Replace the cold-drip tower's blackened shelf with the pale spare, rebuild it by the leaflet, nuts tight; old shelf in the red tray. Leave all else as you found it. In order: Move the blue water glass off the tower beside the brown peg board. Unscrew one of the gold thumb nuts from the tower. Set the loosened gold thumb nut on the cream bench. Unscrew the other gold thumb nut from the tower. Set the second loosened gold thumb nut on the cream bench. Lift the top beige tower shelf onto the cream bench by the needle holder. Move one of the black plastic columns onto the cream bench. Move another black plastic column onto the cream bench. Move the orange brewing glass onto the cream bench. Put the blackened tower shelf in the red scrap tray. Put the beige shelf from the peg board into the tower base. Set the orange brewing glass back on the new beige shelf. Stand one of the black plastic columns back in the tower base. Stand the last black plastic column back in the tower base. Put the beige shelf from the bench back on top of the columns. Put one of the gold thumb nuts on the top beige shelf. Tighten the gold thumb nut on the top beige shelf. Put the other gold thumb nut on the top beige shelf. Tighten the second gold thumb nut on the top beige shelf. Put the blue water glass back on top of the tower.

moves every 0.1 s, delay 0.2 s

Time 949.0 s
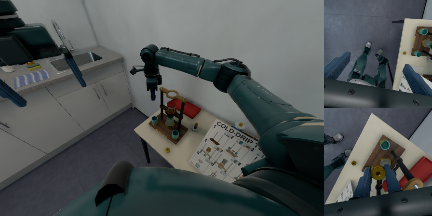C544 R491595361500600500503500600027e557547327 L437541301500600500580500561110e384506250 E482545

R500518496500520500500
R500518496500520500500
R499518496500519500500
R499518495500519500500
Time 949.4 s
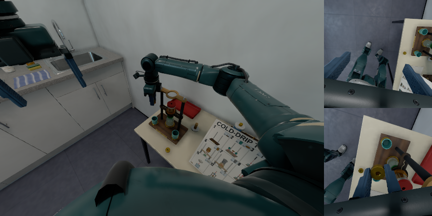C544 R491602359500600500531500595027e558550327 L437541301500600500580500561110e384506250 E482545

R499517495500519500500
R499517496500520500500
R499517496500520500500
R499518496500519500500
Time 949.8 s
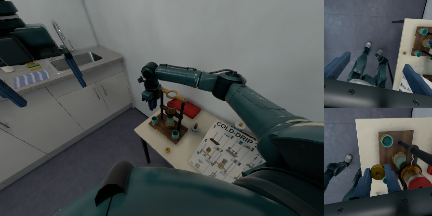C544 R491610357500600500557500582027e558555326 L437541301500600500580500561110e384506250 E482545

R499518496500519501500
R499517496500519500500
R499517496500520500500e499507498
R499517496500520500500e499507498
